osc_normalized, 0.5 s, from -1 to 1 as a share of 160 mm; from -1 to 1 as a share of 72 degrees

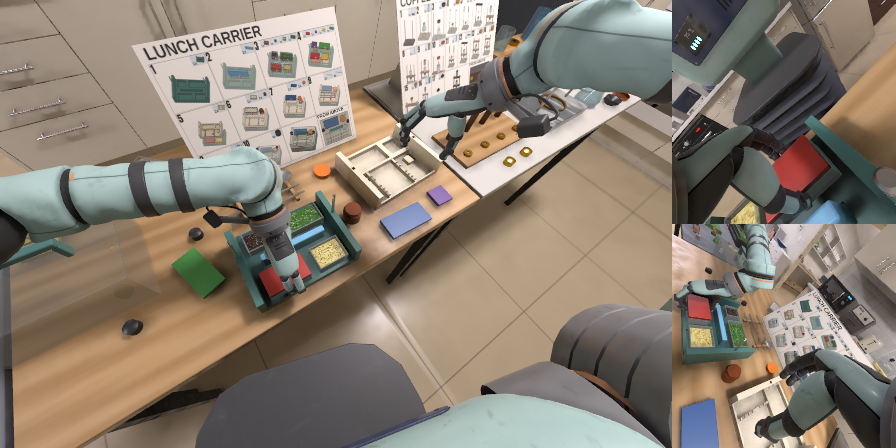R 451 -281 212, 0 0 -100, 67 74 0, 56, tips 12 5 105, 18 73 106, 3 73 105. L 347 -4 41, 0 1 -100, 96 29 0, 46, tips 13 -7 104, 18 -66 105, 4 -66 105. Base. Camera 180 -24 507, 47 -19 -86, -28 -96 6

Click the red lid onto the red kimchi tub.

[0.001, 0.000, -0.001, 0.000, 0.000, 0.000, -0.38, 0.000, 0.000, 0.000, 0.000, 0.000, 0.000, 0.000, 0.000, 0.000, 0.000, 0.001, 0.067, 0.000, 0.000, 0.000, 0.21, 0.000, 0.000, 0.000, 0.000, 0.000, 0.000, 0.000, 0.000, 0.000, 0.000, 0.000, 0.000]
